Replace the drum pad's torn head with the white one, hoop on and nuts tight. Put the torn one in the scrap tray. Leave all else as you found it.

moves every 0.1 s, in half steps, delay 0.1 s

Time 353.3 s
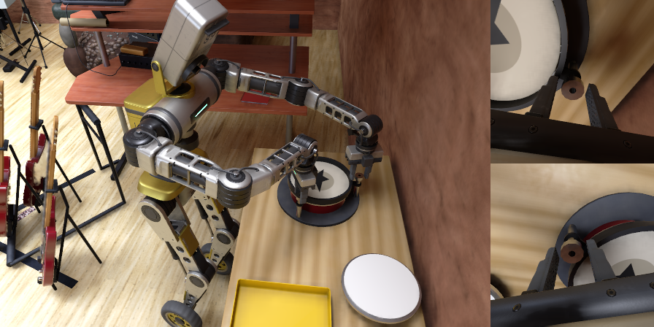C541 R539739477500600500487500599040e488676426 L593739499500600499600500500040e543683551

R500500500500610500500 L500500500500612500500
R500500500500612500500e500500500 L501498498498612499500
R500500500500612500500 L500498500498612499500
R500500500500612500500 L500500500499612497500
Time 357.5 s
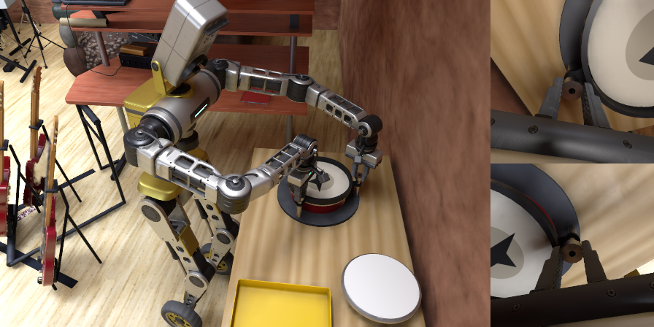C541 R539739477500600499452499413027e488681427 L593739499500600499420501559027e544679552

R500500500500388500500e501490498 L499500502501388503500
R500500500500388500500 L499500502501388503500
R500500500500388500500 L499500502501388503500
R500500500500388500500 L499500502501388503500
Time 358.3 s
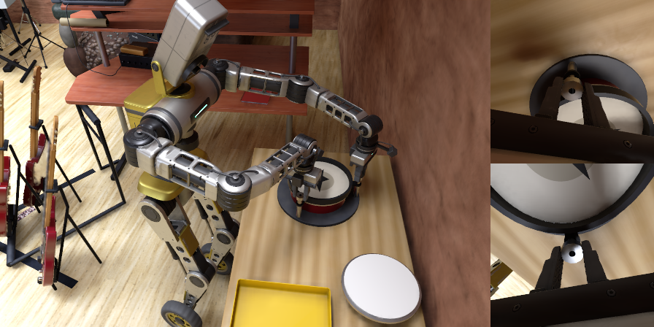C541 R539739477500600500591500458027e488678426 L593739499501600500447500415027e544680551

R500500500500388500500e502492501 L497500501499388502500
R500500500500388500500 L497500501499388502500
R500500500500388500500 L497500501499388502500
R500500500500388500500 L496500500499388502500
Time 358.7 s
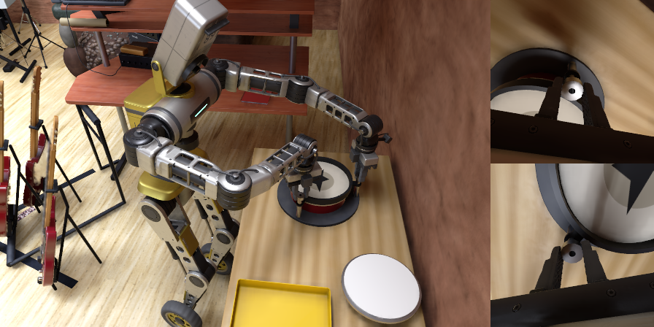C541 R539739477500600500592500538027e488677426 L593739499500600500527500404027e543680551

R500500500500388500500e502494501 L497500498499388502500
R500500500500388500500 L497500498499388502500
R500500500498388499500 L497500498499388502500
R500500500498388499500 L498500499499388502500
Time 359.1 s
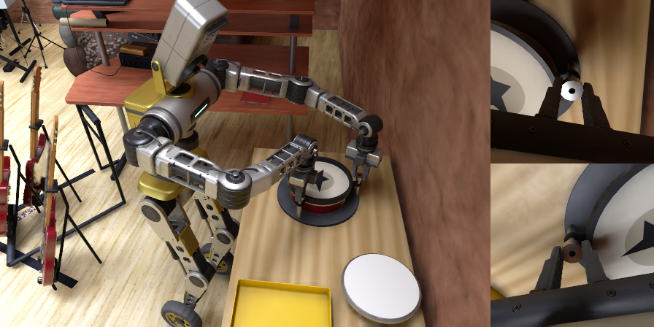C541 R539739477500600500535500594027e488677426 L593739499500600500589500454027e543681551

R500500500500388500500e502492501 L498500499497388501500
R500500500500396500513 L498500499497396501513
R500500500498434499500 L499500497499434502500
R500500500500474500500
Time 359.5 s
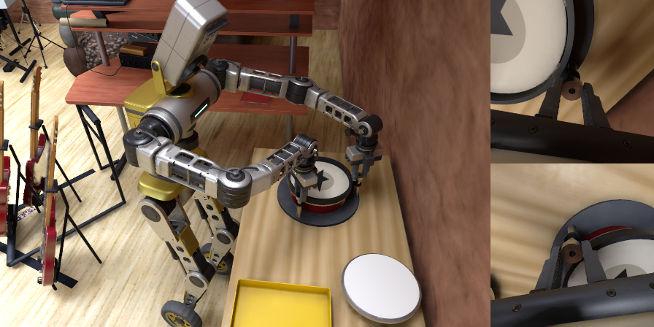C541 R539739477500600500457500590038e488676426 L593739499500600500595500532027e543682551

L500498500500496500500
R502500501500508500500 L502498501498508499500
R500500500500546500500 L502500501498546499500
R500500500500588500500 L500500500500586500500
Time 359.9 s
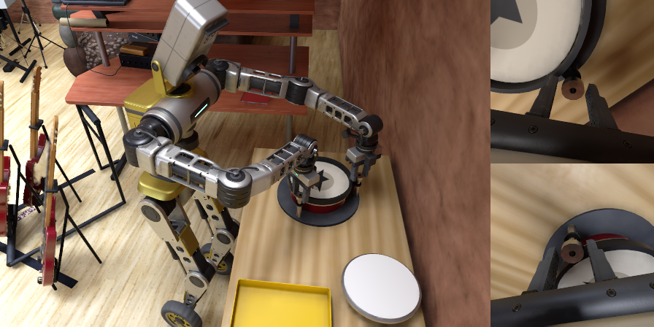C541 R539739477500600500448500586040e488676426 L593739499500600500591500540040e543682551

R501500498500608500500e500500500 L500500500500606500500
R500500500500610500500 L498500499500612500500
R500500500500612500500 L500500500498612499500
R500500500500612500500e500502500 L500500500498612499500
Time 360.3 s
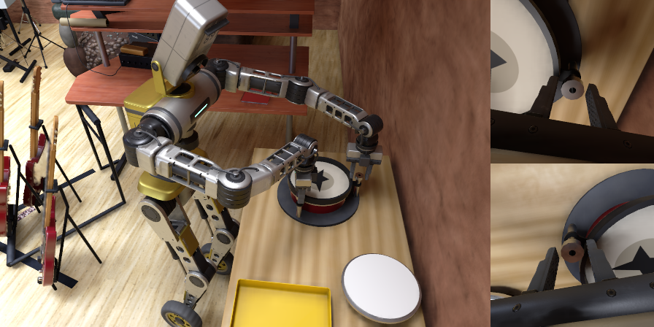C541 R539739477500600500527500596040e488677426 L593739499499600500592500461040e543681551

R500500500500612500500 L500500500501612498500
R500500500500610500500 L500500500501612498500
R500500500500610500500 L500500500500612500500
R500500500500612500500e500500500 L500500500500610500500
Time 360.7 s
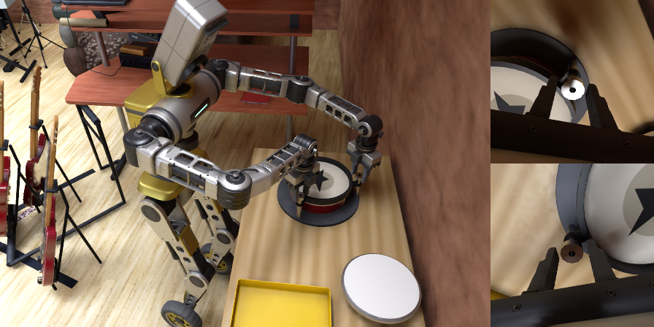C541 R539739477500600500584500555040e488678426 L593739499500600500544500410040e543680551

R500500500500612500500 L500500500498610499500
R500500500500612500500 L500498500498612499500
R500500500500612500500 L500500500500612500500
R500500500500612500500e498504499 L501500498500612500500
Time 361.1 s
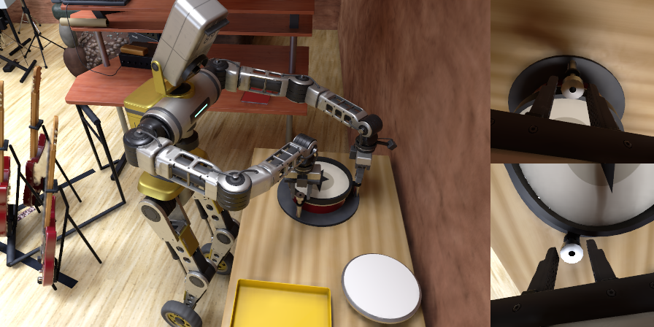C541 R539739477500600500597500476040e488678426 L593739499500600499464499407040e544680552

R500500500502610501500 L501500498500612500500
R500500500502610501500 L500500500498610499500
R500500500500612500500e498502499 L500500500498610499500
R500500500500612500500 L499500502500612500500
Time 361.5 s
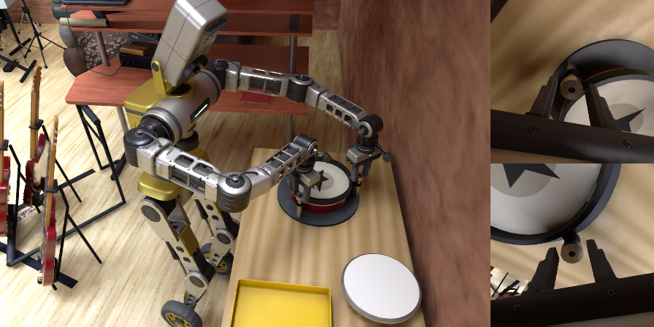C541 R539739477500600500549500413040e488680426 L593739499500600499407500462040e544679551

R500500500500612500500 L500500500500612500500
R500500500500612500500 L500500500500612500500
R500500500500612500500e498504499 L500500500500612500500
R500500500500610500500 L500500500500610500500
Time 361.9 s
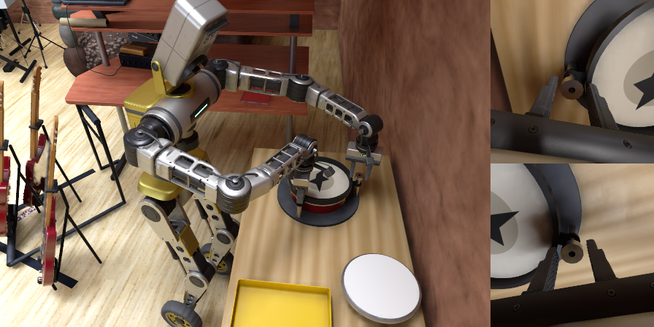C541 R539739477500600500460500409040e488681427 L593739499500600500414500551040e544679551

R500500500500610500500 L500500500498610499500
R500500500500612500500 L500500500498612499500
R500500500500612500500e501506503 L500500500500612500500
R500502500500612500500 L500500500500612500500
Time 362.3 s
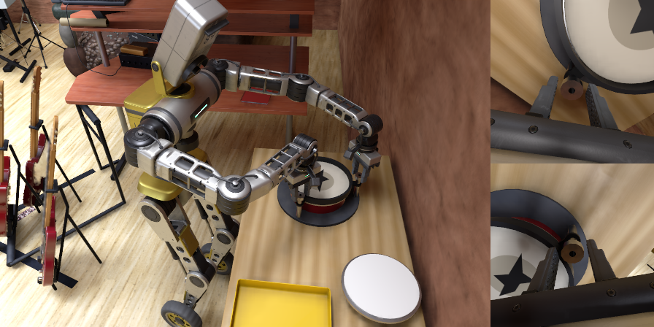C541 R539739477500600500410500457040e487683427 L593739499500600499469501595040e544679552

R500500500500612500500 L500500500498612499500
R500500500500604500478 L500500500498604499478
R500500500500568500500e498502499 L500500500501568498500
R500500500500528500500 L500500500501528498500
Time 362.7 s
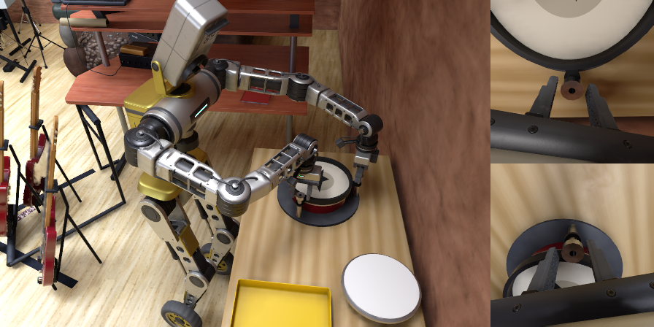C541 R539739477500600500407500536038e487685427 L593739499500600499547501588038e544678552

L500500500500506500500
hold
hold
L500500500500500500500
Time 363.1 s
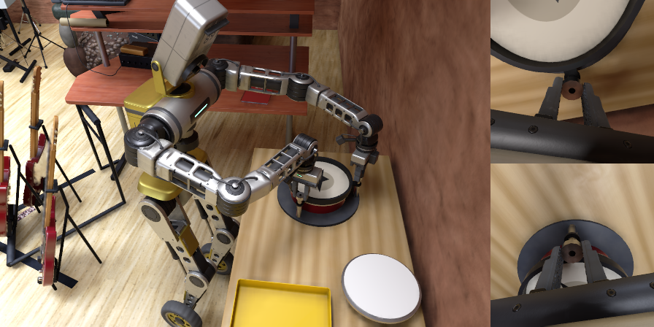C541 R539739477499600500412500547027e487685427 L593739499500600499557501582027e544678552

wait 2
R500500500501456498500 L500500500500456500500
R500500500501410498500 L500500500500414500500
R500500500500390500500 L500500500500396500500
R500498500500388500500e500484496 L500498500502394501500
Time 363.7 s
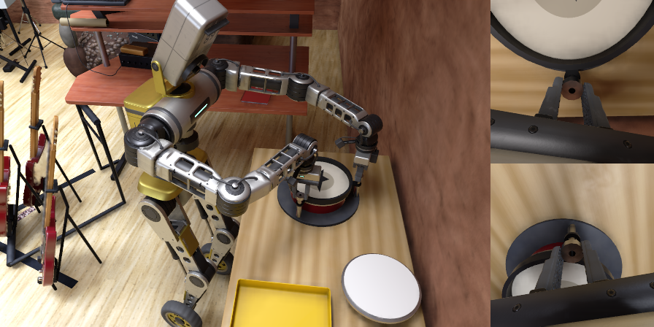C541 R539739477500600500400500507027e487684427 L593739499500600499521501598027e544678552

R500498500500388500500 L500498500501394503500
R500498500500388500500 L500498500500394500500
R500498500500388500500 L500498500500394500500
R500498500500388500500 L500498500499394502500
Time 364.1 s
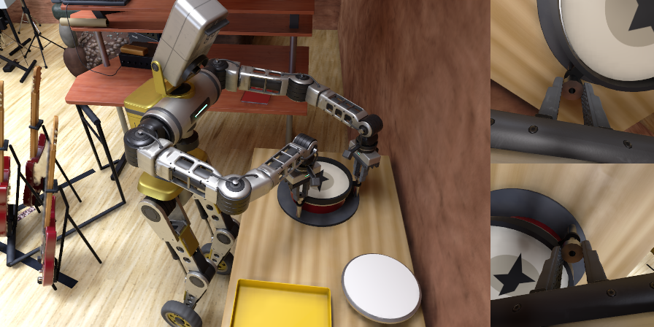C541 R539739477500600500420500439027e488682427 L593739499500600499455501589027e544678552

R500498500500388500500e501486498 L500498500502394501500
R500498500500388500500 L499498502502394501500
R500498500500388500500 L499498502499394502500
R500498500500388500500 L499498502499394502500
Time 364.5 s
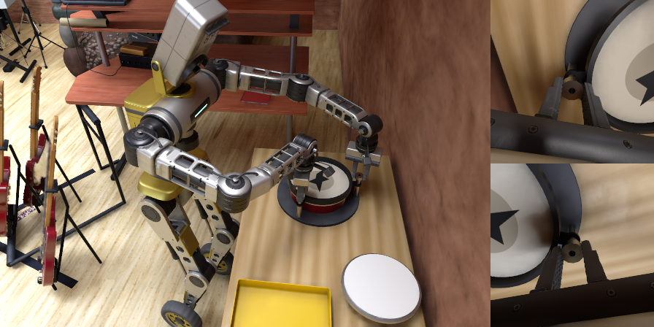C541 R539739477500600500490500400027e488680426 L593739499500600500405500532027e544679552

R500496500500388500500 L499496502501394503500
R500496500500390500500e501488498 L499496502501394503500
R500496500500390500500 L499496502499394502500
R500496500500388500500 L497496501499394502500
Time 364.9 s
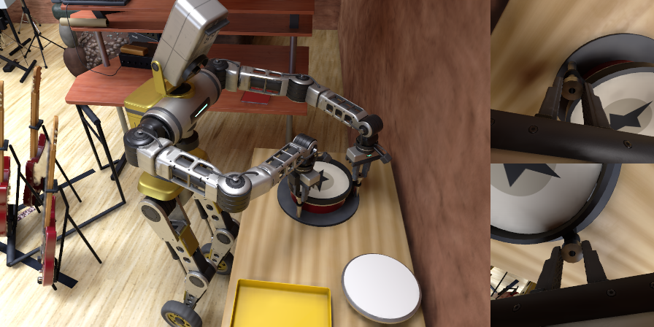C541 R539739477500600500566500425027e488679426 L593739499500600500410500456027e544679552

R500496500500388500500 L497496501499394502500
R500496500500388500500e503488502 L497496501499394502500
R500496500500388500500 L497496501499392502500
R500496500500388500500 L497496501499392502500
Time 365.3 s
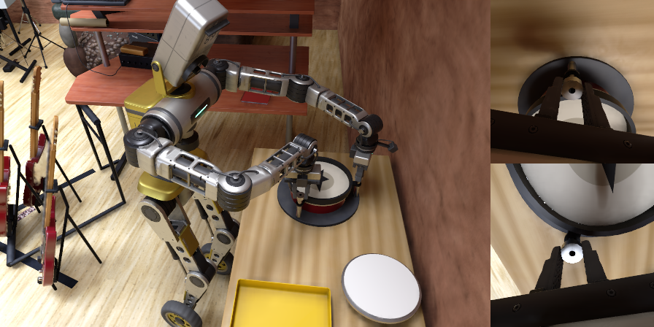C541 R539739477500600500600500497027e488678426 L593739499501600500467500406027e544679552

R500496500500388500500 L497496501499394502500e499510497
R500494500500388500500 L497494501499394502500
R500494500500388500500 L497494501499394502500
R500494500500388500500e502492501 L498494499499394502500
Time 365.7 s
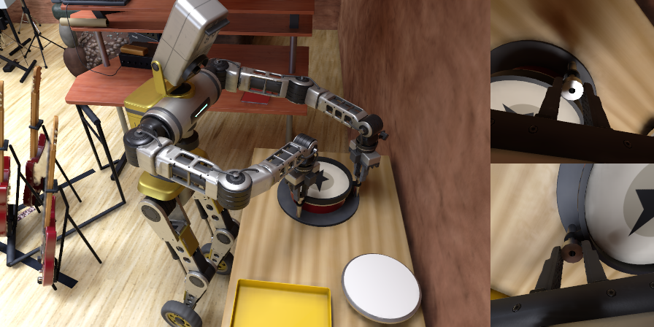C541 R539739477500600500570500571027e488677426 L593739499500600500544500410027e543681551

R500494500500390500500 L498494499499394502500
R500498500500396500500 L498494499499394502500
R500502500500434500500 L498494499499394502500
R500502500500476500500 L498498499500402500500
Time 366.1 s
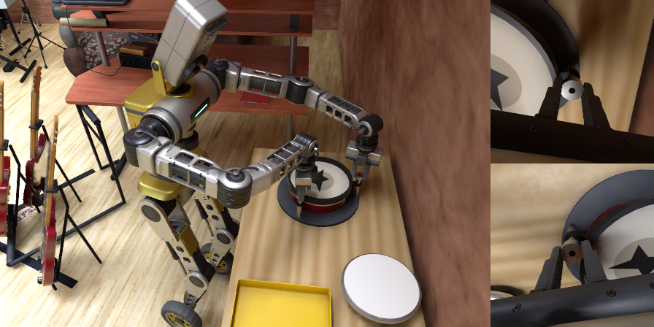C541 R539738477500600500498500600027e488676426 L593738499500600500594500467027e543681551

R500500500500496500500 L498502499500438500500
R500500500
L500500500499496502500
hold
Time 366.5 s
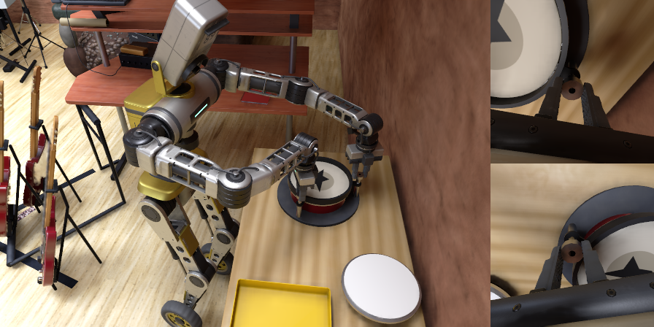C541 R539738477500600500486500599027e488676426 L593738499500600500599500513027e543682551

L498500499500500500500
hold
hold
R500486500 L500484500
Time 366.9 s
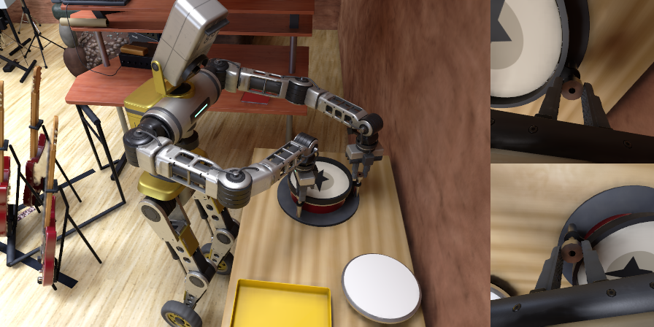C541 R539738477500600500487500599027e488676426 L593738499500600500599500514027e543682551

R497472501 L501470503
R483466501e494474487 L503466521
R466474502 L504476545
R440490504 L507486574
